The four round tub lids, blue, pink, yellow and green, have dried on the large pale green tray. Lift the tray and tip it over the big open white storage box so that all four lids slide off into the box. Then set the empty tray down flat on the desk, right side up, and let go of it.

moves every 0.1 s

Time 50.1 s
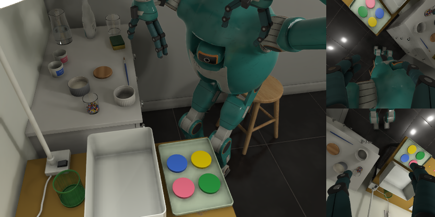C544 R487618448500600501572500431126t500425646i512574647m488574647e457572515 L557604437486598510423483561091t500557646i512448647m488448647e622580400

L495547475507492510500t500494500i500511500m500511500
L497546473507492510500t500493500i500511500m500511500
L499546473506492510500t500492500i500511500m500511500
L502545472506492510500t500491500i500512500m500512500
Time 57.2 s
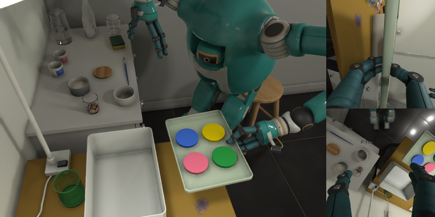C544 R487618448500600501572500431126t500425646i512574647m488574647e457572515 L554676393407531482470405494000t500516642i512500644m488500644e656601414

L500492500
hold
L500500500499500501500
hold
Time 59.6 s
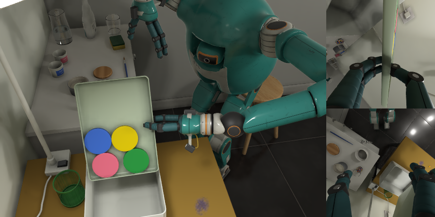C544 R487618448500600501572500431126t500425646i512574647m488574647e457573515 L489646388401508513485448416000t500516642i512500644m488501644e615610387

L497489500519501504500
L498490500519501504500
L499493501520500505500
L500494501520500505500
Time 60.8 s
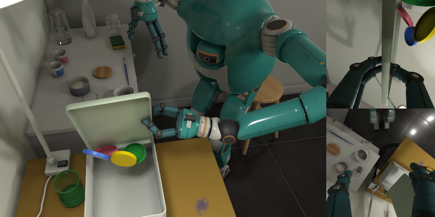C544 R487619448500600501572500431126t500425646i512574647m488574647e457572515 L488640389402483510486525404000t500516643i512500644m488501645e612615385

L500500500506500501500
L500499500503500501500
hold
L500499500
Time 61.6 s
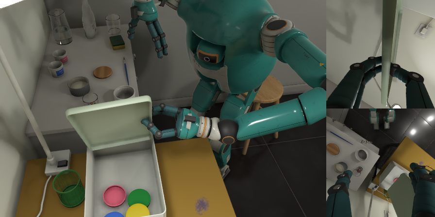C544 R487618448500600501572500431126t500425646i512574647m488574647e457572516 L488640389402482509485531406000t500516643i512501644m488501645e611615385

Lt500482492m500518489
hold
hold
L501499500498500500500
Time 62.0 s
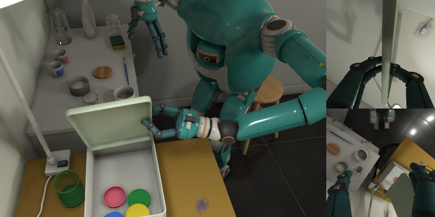C544 R487618448500600501572500431126t500425646i512574647m488574647e457572516 L488640389402482509486531406000t500516643i512501644m488501645e611615385

L503499500494500500500
L507499500490500499500
L509499501486500498500
L511499501483500497500
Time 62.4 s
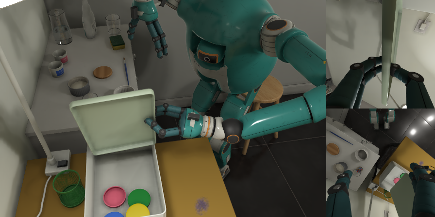C544 R487618448500600501572500431126t500425646i512574647m488574647e457572516 L491640389402486512486515402000t500516643i512501644m488501645e614614386

L512499500481500497500
L515499501481500497500
L518500501481501497500
L525503501480500497500
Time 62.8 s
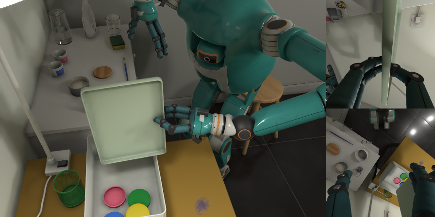C544 R487618448500600501572500431126t500425646i512574647m488574647e457572516 L498640389401494515486487402000t500516643i512501644m488501645e621610388

L531505502481500497500
L536507503481500496500
L538507504481500496500
L539508504480499497500
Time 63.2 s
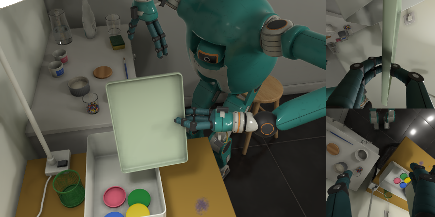C544 R487618448501600501572500431126t500425646i512574647m488574647e457572516 L514643391401504514485461409000t500516643i512501644m488501645e635607394

L540509503480499497500
L541511503481500496500
L542514504481500496500e531496527
L542517504481499497500e530497528
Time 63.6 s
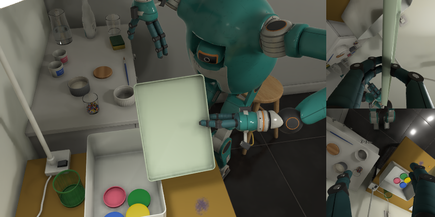C544 R487619448501600501572500431126t500425646i512574647m488574647e457572515 L532650392401513510484437424000t500516643i512501644m488501645e649604405

L543519504481499497500
L543519504481499497500
L541525505482499496500m500518488
L532530504482499496500
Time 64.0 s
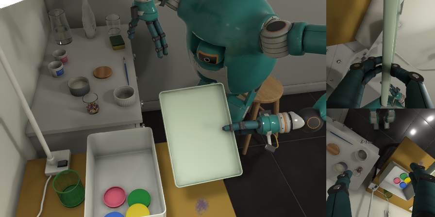C544 R487618448500600501572500431126t500425646i512574647m488574647e457572515 L549659393402520503482419444000t500516643i512501644m488501645e659602416

L523537502483500497500
L513546501483501497500
L505552501483501497500e476509468
L501555501484500497500e468514461
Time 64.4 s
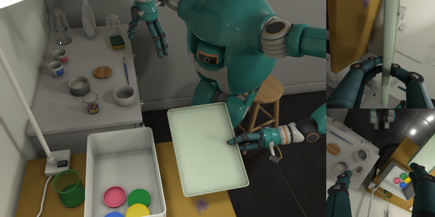C544 R487619448500600501572500431126t500425646i512574647m488574647e457573515 L554679393403524498479409465000t500516643i512501644m488501645e655604410

L500557500484500497500
L500554500483500497500
L500551501483500497500
L500543501485500497500
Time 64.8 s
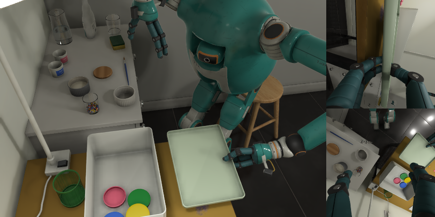C544 R487618448500600501572500431126t500425646i512574647m488574647e457572515 L554702393404527491475404487000t500516643i512501644m488501645e641616396

L500536501488500498500
L500525500493500499500
L500516500497500500500
L499509500
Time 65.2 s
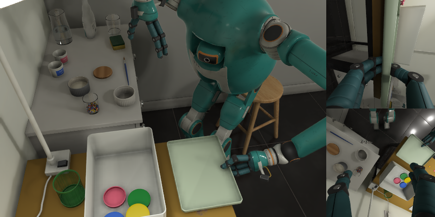C544 R487618448500600501572500431126t500425646i512574647m488574647e457572515 L554713393404527488473404496000t500516643i512501644m488501644e634626392

L500505501
L500502500
hold
L500500500500500500500
hold
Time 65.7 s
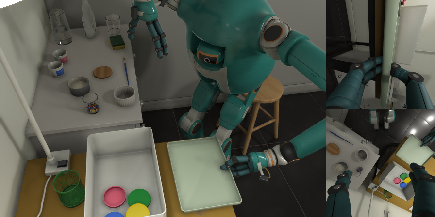C544 R487618448500600501572500431126t500425646i512574647m488574647e457572515 L554714393405527488473404496000t500516643i512501644m488501645e633627391

Lt500486494i500513492m500514491
L500499500500500500500t500495499i500505498m500505498
Lt500501500i500499500m500499500
L500500500t500502500i500498500m500498500
Lt500503500i500497500m500497500
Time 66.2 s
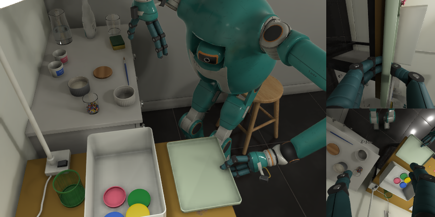C544 R487618448500600501572500431126t500425646i512574647m488574647e457572515 L554714393405528488473404496002t500518643i512499645m488499645e633627391

Lt500504500i500496500m500496500
Lt500515502i500478501m500478501
Lt500523502i500471501m500471501
Lt500522501i500475501m500475501
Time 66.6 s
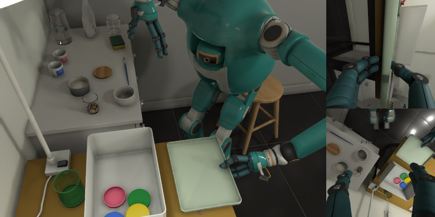C544 R487618448500600501572500431126t500425646i512574647m488574647e457573515 L554714393405527488473404496031t500531645i512483646m488483646e633627391

Lt500512501i500481501m500481501
Lt500502500i500489500m500489500
Lt500497500
Lt500495500i500497500
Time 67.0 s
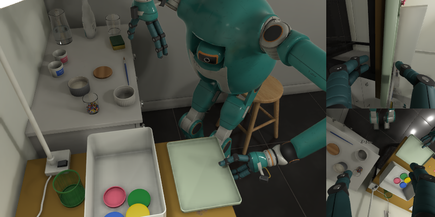C544 R487618448500600501572500431126t500425646i512574647m488574647e457573515 L554714393405527488473404496060t500542645i512464646m488464647e633627391

hold
hold
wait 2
L501499500
L502499500
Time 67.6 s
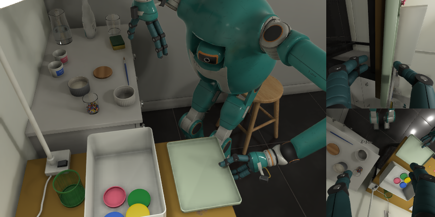C544 R487618448500600501572500431126t500425646i512574647m488574647e457572515 L555713393405527488473404496057t500538645i512463647m488463646e634627392

L504498501
L508496502
L517493503e515491508
L525490503e521488512
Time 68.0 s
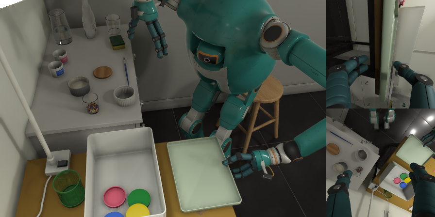C544 R487618448500600501572500431126t500425646i512574647m488574647e457572515 L558712393405527488473404496057t500538645i512463647m488463646e637625393

L533488504e520484513
L536487506e516482512
L529489504e514486511
L520493503
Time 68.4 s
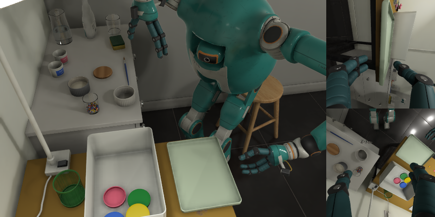C544 R487619448500600501572500431126t500425646i512574647m488574647e457572515 L572707395405527488473404496057t500538645i512463647m488463646e645618398

L510496501
hold
hold
hold
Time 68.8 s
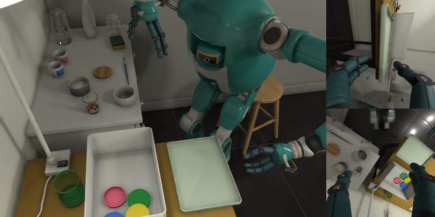C544 R487618448500600501572500431126t500425646i512574647m488574647e457573515 L574706395405527488473404496057t500538645i512463647m488463646e646617399

hold
L500500500
hold
hold
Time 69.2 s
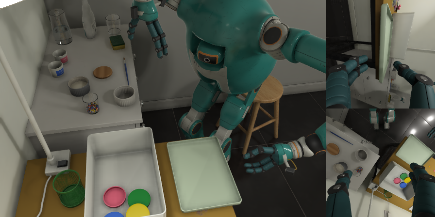C544 R487618448500600501572500431126t500425646i512574647m488574647e457573515 L574706395405527488473404496057t500538645i512463647m488463646e646617399

hold
hold
hold
hold
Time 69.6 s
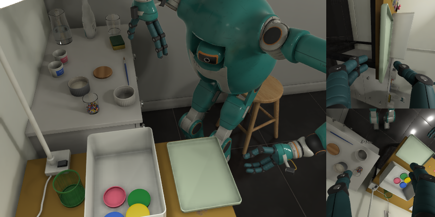C544 R487618448500600501572500431126t500425646i512574647m488574647e457573515 L574706395405527488473404496057t500538645i512463647m488463646e646617399

done
